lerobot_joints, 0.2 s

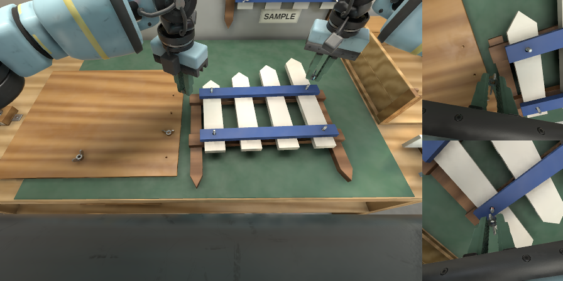R joints 117 41 -82 81 -93 95 -118, 598 -275 900, 0 0 -100, 38 93 0, 14. L joints 117 19 -84 83 -93 95 36, 552 67 896, -1 0 -100, -47 -88 0, 14. Torso joints 363. Base. Head 0 60. Camera 196 0 1247, 50 0 -87, 0 -100 0
{"right_j1.pos": 116.9, "right_j2.pos": 40.7, "right_j3.pos": -82.1, "right_j4.pos": 80.6, "right_j5.pos": -93.4, "right_j6.pos": 95.3, "right_j7.pos": -118.4, "right_grip.pos": 13, "left_j1.pos": 117.3, "left_j2.pos": 18.6, "left_j3.pos": -83.9, "left_j4.pos": 83.5, "left_j5.pos": -92.7, "left_j6.pos": 95.4, "left_j7.pos": 36.3, "left_grip.pos": 13, "t1.pos": 362.7, "forward.pos": 0.0, "left.pos": 0.0, "turn_left.pos": 0.0, "pan.pos": 0.0, "tilt.pos": 60.1}

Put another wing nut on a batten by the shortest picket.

{"right_j1.pos": 116.7, "right_j2.pos": 40.7, "right_j3.pos": -82.1, "right_j4.pos": 80.5, "right_j5.pos": -93.5, "right_j6.pos": 95.2, "right_j7.pos": -118.5, "right_grip.pos": 0, "left_j1.pos": 117.9, "left_j2.pos": 15.5, "left_j3.pos": -84.1, "left_j4.pos": 80.2, "left_j5.pos": -92.7, "left_j6.pos": 94.9, "left_j7.pos": 60.5, "left_grip.pos": 0, "t1.pos": 363.8, "forward.pos": 0.1, "left.pos": 0.0, "turn_left.pos": 0.0, "pan.pos": 0.0, "tilt.pos": 60.1}
